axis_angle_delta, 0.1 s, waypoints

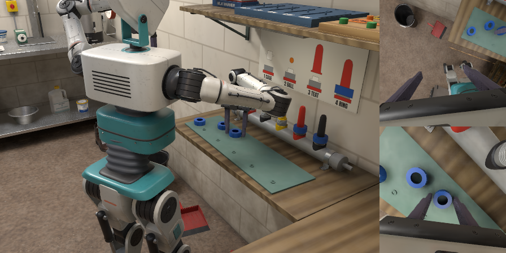R 445 -220 25, 0 0 -100, 10 -100 0, 66. L 328 196 325, 0 0 -100, 0 -100 0, 128. Base. Camera -879 -827 718, 76 49 -42, 54 -84 -1

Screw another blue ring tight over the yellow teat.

right position: 0.0 0.0 0.1; rotation: -0.08 -0.47 -0.88 0.4; gripper: 5.1
left position: 0.0 0.1 -0.1
base: 0.0 0.0 0.0
